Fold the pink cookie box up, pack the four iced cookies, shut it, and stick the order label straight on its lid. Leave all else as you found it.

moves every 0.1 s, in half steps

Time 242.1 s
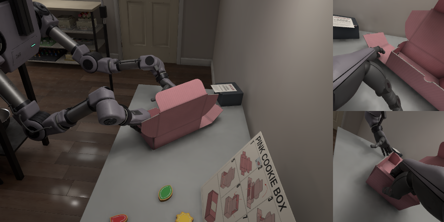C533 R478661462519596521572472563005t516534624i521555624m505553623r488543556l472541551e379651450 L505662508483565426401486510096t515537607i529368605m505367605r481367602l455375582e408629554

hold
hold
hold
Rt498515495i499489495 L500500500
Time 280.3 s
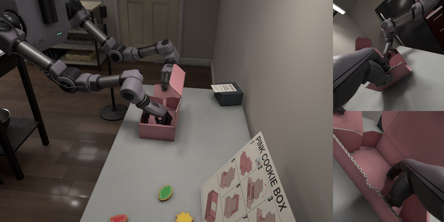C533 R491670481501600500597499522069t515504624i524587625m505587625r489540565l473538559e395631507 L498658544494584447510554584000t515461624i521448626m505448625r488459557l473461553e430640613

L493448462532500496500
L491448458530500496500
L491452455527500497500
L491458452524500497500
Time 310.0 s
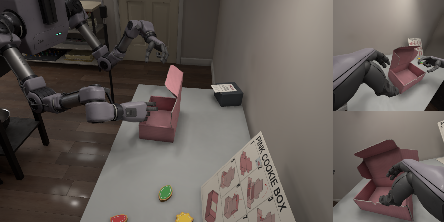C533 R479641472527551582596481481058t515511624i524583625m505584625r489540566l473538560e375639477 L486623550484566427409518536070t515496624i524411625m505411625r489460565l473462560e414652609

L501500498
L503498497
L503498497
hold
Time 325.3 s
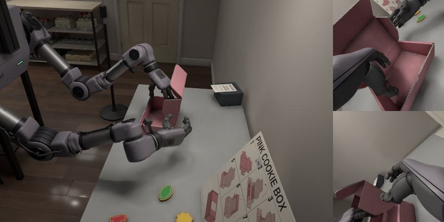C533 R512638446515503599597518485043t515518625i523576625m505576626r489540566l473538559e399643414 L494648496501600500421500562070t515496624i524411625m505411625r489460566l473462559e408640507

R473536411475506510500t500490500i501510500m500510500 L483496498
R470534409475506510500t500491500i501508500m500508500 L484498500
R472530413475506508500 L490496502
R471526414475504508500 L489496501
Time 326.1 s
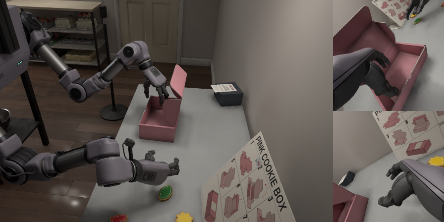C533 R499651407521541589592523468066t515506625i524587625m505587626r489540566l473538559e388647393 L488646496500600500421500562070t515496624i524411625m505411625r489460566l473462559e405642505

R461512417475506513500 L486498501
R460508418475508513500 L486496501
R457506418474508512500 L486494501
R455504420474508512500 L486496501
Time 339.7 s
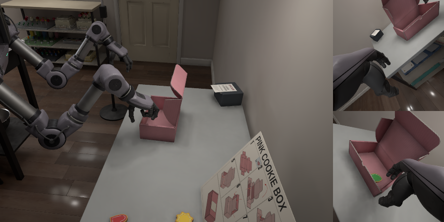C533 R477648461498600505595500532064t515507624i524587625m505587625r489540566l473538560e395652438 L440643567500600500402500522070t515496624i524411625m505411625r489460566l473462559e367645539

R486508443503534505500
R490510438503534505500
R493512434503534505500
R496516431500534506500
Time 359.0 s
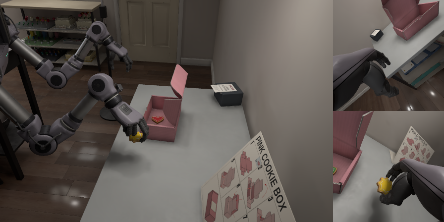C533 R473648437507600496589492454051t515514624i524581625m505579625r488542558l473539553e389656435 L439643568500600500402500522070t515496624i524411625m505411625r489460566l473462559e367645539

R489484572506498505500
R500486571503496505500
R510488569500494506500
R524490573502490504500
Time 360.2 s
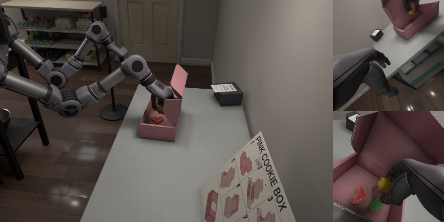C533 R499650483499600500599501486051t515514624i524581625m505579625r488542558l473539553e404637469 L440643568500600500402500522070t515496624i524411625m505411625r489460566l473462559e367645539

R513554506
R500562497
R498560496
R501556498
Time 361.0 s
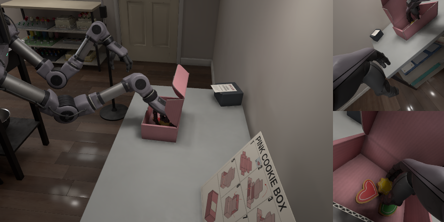C533 R500668483500600500599500486051t514513624i523580625m505577625r488542558l473539553e400642467 L440643567500600500402500522070t515496624i524411625m505411625r489460566l473462559e366644539

Rt501501500i500501500m500501500
Rt501500500i500502500m500502500
Rm500502500
Rt501499501i500502500m500503500
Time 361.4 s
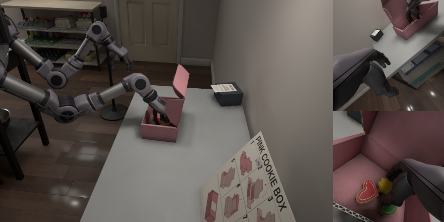C533 R500668483500600500599500486053t514513624i524582625m505579625r488542558l473539553e400642467 L440643567500600500402500522070t515496624i524411625m505411625r489460566l473462559e366645539

Rt501497501i500503500m500505500
Rt501495501i500503500m500507500
Rt501494500
Rm500507499
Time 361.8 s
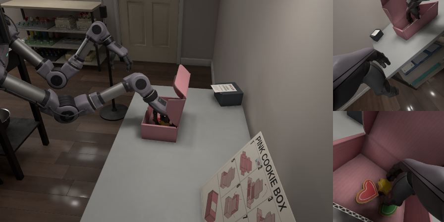C533 R500668483499600500599501486057t514511624i524585625m505581626r488542558l473539553e400642467 L440643567500600500402500522070t515496624i524411625m505411625r489460566l473462559e366645539

Rt502494500m500507499
Rt502494500
Rt502494501m500507500
Rt502494501
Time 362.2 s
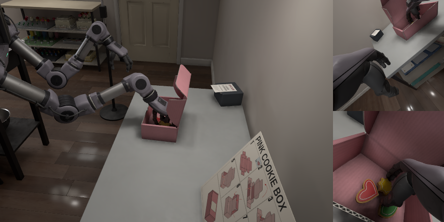C533 R500668483499600500599501486060t514509624i524585625m505583625r488542558l473539553e400642467 L440643567500600500402500522070t515496624i524411625m505411625r489460566l473462559e367645539

Rt502494501
hold
Rt503495500
hold
Rt503497500
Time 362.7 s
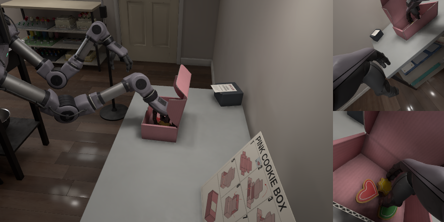C533 R500668483499600500599501486063t515507624i524585625m505584625r488542558l473539553e400642467 L440643567500600500402500522070t515496624i524411625m505411625r489460566l473462559e367645539

R497512500
R496502499t503498501
R494488500m500505499
R494460500t501499500
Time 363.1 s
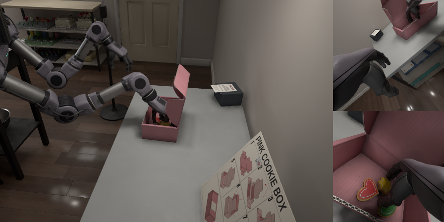C533 R499666483499600500599501486067t517505625i524585625m505588625r488542558l473539553e400642467 L439643567500600500402500522070t515496624i524411625m505411625r489460566l473462559e367645539

R496432502t499503500m500499500
R497422500t498504499m500497500r500499504l500499503
R491424495500502500500t498500500i500499500m500499501r500498508l500498507
R467446474500514500500t499502500m500497500
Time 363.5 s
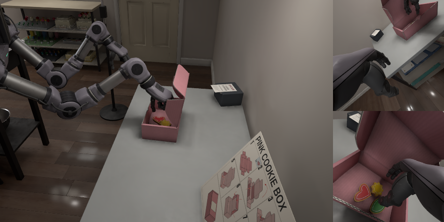C533 R497650482500600500599500484064t516507624i524585625m505587625r489540563l473537558e402639469 L440643568500600500402500522070t515496624i524411625m505411625r489460566l473462559e367645539

R442470451500526500500t499504500i500497500l500500503
R433490434503532500500t500501500i500499500m500499500
R436498427503534500500t500501500m500499500
R446504422501534498500i500501500
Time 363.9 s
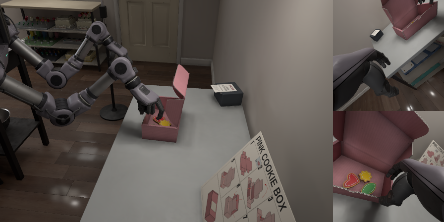C533 R483647467502600502592499461060t515509624i524583625m505585625r489540566l473538559e396645466 L439643567500600500402500522070t515496624i524411625m505411625r489460566l473462559e367645539

R455510420501530498500
R465516415501526498500
R476520414501524498500
R487524407500522497500
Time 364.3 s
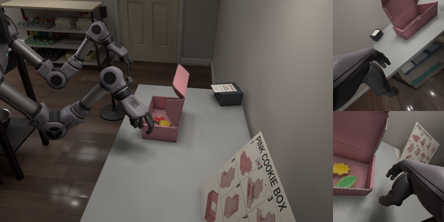C533 R477650451504600503584498446060t515509625i524584625m505584625r489540566l473538559e392653453 L439643568500600500402500522070t515496624i524411625m505411625r489460566l473462559e367645539

R497526405497520497500
R505528402497518497500
R512528400498516499500
R515526402500514500500
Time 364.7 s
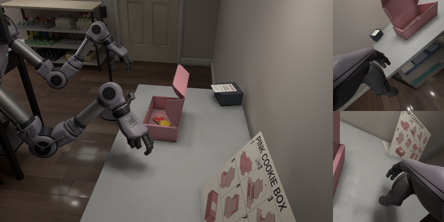C533 R478656430506600501576496435060t515509625i524584625m505584625r489540566l473538559e391655431 L439643568500600500402500522070t515496624i524411625m505411625r489460566l473462559e367645539

R517524404500514500500
R516522401500514500500
R514520401502516501500
R512516400503520503500
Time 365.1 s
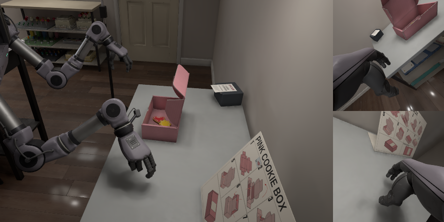C533 R482662406505600502566498425060t515509625i524584625m505584625r489540566l473538559e391650409 L439643567500600500402500522070t515496624i524411625m505411625r489460566l473462559e367645539

R509512397503524503500
R504508400503524503500
R500506402503526503500
R495502404503530503500
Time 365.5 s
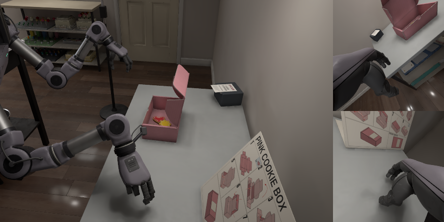C533 R483664384503600504550502414060t515509625i524584625m505584625r489540566l473538559e391641392 L439643567500600500402500522070t515496624i524411625m505411625r489460566l473462559e366645539

R491498403502532501500
R485494400502534501500
R480494404502536501500
R478494412502536501500
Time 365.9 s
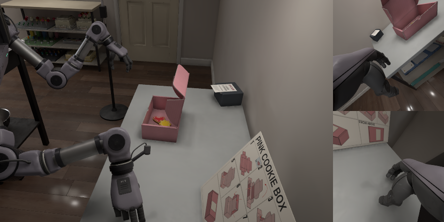C533 R480663365503600505529504404060t515509625i524584625m505584625r489540566l473538559e390631380 L439643567500600500402500522070t515496624i524411625m505411625r489460566l473462559e366645539

R475492418500536500500
R471492423499536502500
R469492426497536503500
R465492430497536503500
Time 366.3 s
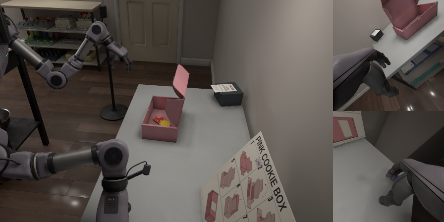C533 R473661346503600503498503400060t515509625i524584625m505584625r489540566l473538559e390624374 L439643567500600500402500522070t515496624i524411625m505411625r489460566l473462559e366645539

R460492429497536503500
R459494434496534505500
R460496436496534505500
R465498449497528503500
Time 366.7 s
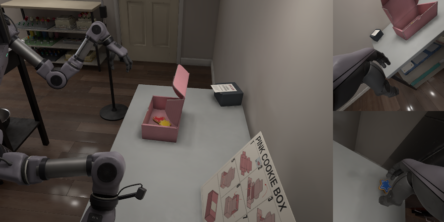C533 R465660331501600501473501404060t515509625i524584625m505584625r489540566l473538559e389618370 L440643567500600500402500522070t515496624i524411625m505411625r489460566l473462559e367645539

R469496460497520503500
R483498477499512502500
R495500493
hold
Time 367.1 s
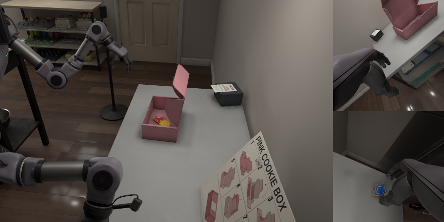C533 R462660327500600500465500406060t515509625i524584625m505584625r489540566l473538559e389616368 L440643568500600500402500522070t515496624i524411625m505411625r489460566l473462559e367645539

hold
R500520500i500501500
R502540501
R500548503
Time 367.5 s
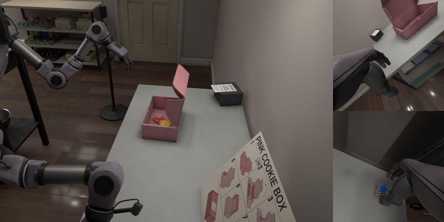C533 R462665327500600500466500406060t515509625i524584625m505584625r489540566l473538559e389618370 L439643567500600500402500522070t515496624i524411625m505411625r489460566l473462559e367645539

R500544500
R501530498
R500516500
hold
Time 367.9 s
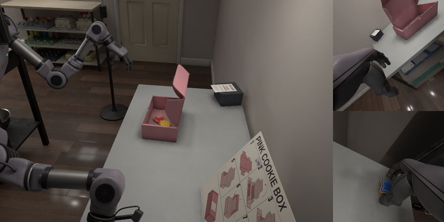C533 R462671327500600500466500406060t515509625i524585625m505584625r489540566l473538559e390622373 L440643567500600500402500522070t515496624i524411625m505411625r489460566l473462559e367645539

hold
hold
Rt500503500i500496500m500497500
Rt500507500i499493500m500493500
Rt500510500i499490500m500490500
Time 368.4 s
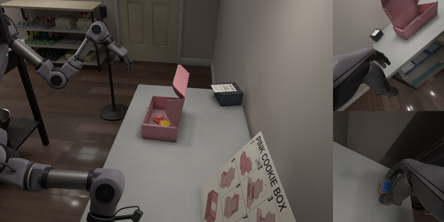C533 R462671327500600500466500406052t515513625i523580625m505579625r489540566l473538559e390622373 L440643567500600500402500522070t515496624i524411625m505411625r489460566l473462559e367645539

Rt500507500
Rt500504500i500499500m500499500
Rt500506499r500500497l500500497
Rt500508499i500498500m500498500
Rr500500497
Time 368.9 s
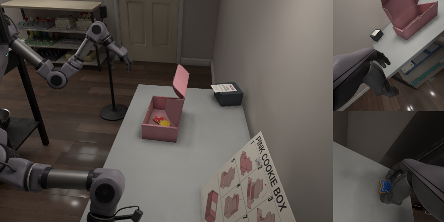C533 R462671327500600500466500406047t515515624i523578625m505578625r489540563l473538556e390622373 L440643568500600500402500522070t515496624i524411625m505411625r489460566l473462559e367645539

Ri500495499m500496499r500500497l500500498
hold
Rr500500497l500500498
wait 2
R499502502t501507499i500497500r500501499l500501499
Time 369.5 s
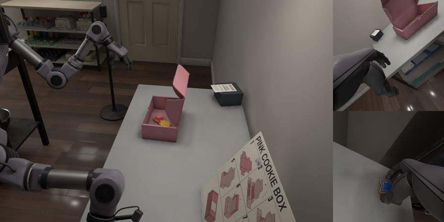C533 R462671327500600500466500406047t515515624i523577625m505577625r489540559l473538554e390622373 L440643567500600500402500522070t515496624i524411625m505411625r489460566l473462559e367645539

hold
hold
R500494500
R500484500
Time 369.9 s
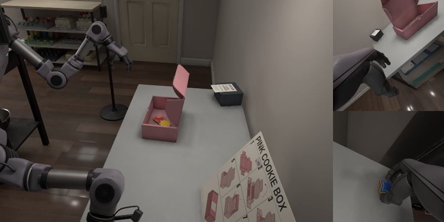C533 R462671327500600500466500406047t515515624i523577625m505577625r488541558l473539553e390622373 L440643567500600500402500522070t515496624i524411625m505411625r489460566l473462559e367645539

R500462500
R503448503500498500500
R515462513501492498500
R528486526501486496500
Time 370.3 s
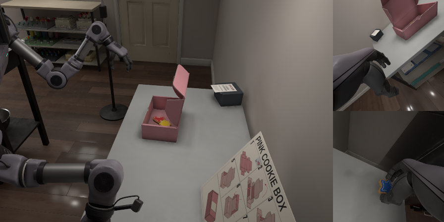C533 R463662328501600500468501405047t515515624i523577625m505577625r488541558l473539553e389618370 L440643567500600500402500522070t515496624i524411625m505411625r489460566l473462559e367645539

R531498534501482496500
R534500537502480494500
R541500551501474493500
R546502566501470493500
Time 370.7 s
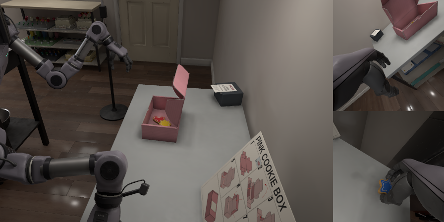C533 R470662335505600501481502402047t515515624i523577625m505577625r488541558l473539553e390621372 L439643567500600500402500522070t515496624i524411625m505411625r489460566l473462559e367645539

R539504568502474494500
R530504557503480497500
R524502549501482498500
R523502554500480497500
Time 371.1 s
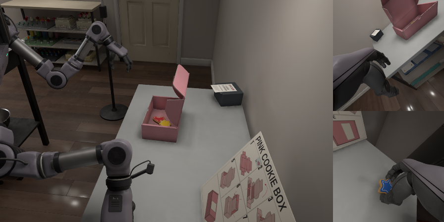C533 R478662351507600504501504400047t515515624i523577625m505577625r488541558l473539553e392627378 L440643567500600500402500522070t515496624i524411625m505411625r489460566l473462559e367645539

R527502570500476497500
R530502588503472497500
R528500600503470497500
R522498603500470497500
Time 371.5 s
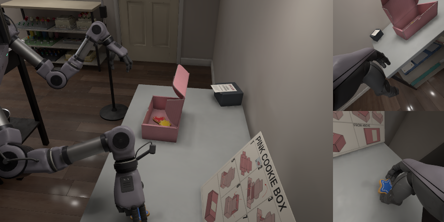C533 R484662369509599506522504402047t515515624i523577625m505577625r488541558l473539553e394634387 L440643568500600500402500522070t515496624i524411625m505411625r489460566l473462559e367645539

R516496601500474497500
R515494600500474497500
R511490601500474497500
R505488605500474497500
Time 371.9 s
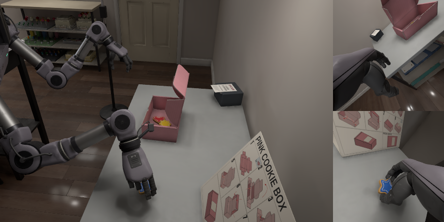C533 R487661391509599507541503409047t515515624i523577625m505577625r488541558l473539553e396643400 L440643567500600500402500522070t515496624i524411625m505411625r489460566l473462559e367645539

R501486603501476496500
R498484604501476496500
R495480601500478497500
R493482591500480497500
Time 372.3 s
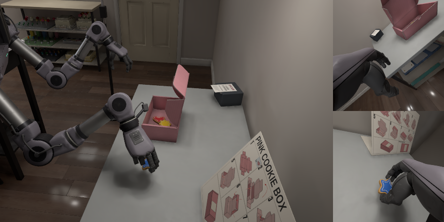C533 R486658411511599509555501417047t515515624i523577625m505577625r488541558l473539553e396649417 L439643567500600500402500522070t515496624i524411625m505411625r489460566l473462559e367645539

R494488556501488498500
R497496519
hold
hold
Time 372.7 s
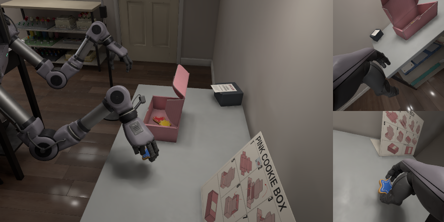C533 R485655421511599509561501421047t515515624i523577625m505577625r488541558l473539553e396651423 L439643567500600500402500522070t515496624i524411625m505411625r489460566l473462559e367645539

hold
hold
R493490542501490498500
R488480585500480497500
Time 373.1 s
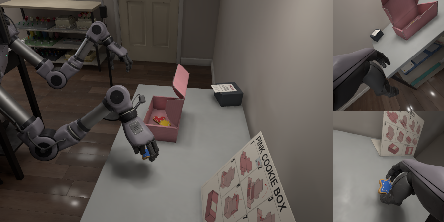C533 R485655424511599510563501423047t515515624i523577625m505577625r488541558l473539553e396651426 L440643567500600500402500522070t515496624i524411625m505411625r489460566l473462559e367645539

R486476606500476497500
R487474607501474498500
R489474602501474498500
R495478598500474500500
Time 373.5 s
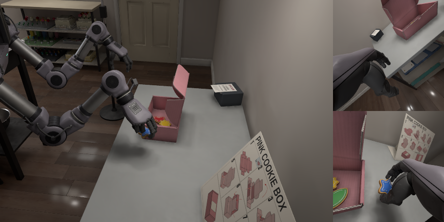C533 R482649447511599512577500436047t515515624i523577625m505577625r488541558l473539553e394652447 L440643567500600500402500522070t515496624i524411625m505411625r489460566l473462559e367645539

R504482600499472502500
R512484600497470500500
R520488599494466500500
R529492601493464502500
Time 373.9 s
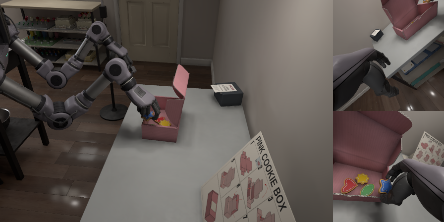C533 R484646470507599511590499456047t515515624i523577625m505577625r488541558l473539553e394647465 L439643567500600500402500522070t515496624i524411625m505411625r489460566l473462559e367645539

R536496597493466502500
R543500595492466501500t499506500r500501500
R545508592492464501500
R545512589490464502500
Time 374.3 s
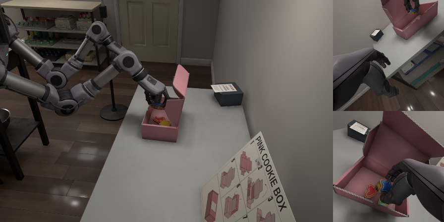C533 R491645488503600506597498477047t515515624i523577625m505577625r488542558l473539553e398638476 L440643568500600500402500522070t515496624i524411625m505411625r489460566l473462559e367645539

R546518584492466503500
R544524575493470502500t501507500
R527540542496480502500
R510554513
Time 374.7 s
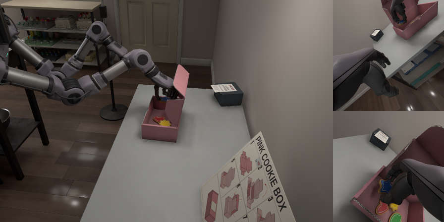C533 R500651506500600500600500503047t514515625i523577625m505577625r488542558l473539553e404630480 L440643568500600500402500522070t515496624i524411625m505411625r489460566l473462559e367645539

R500562497
R498560496
R501560498
R501556498
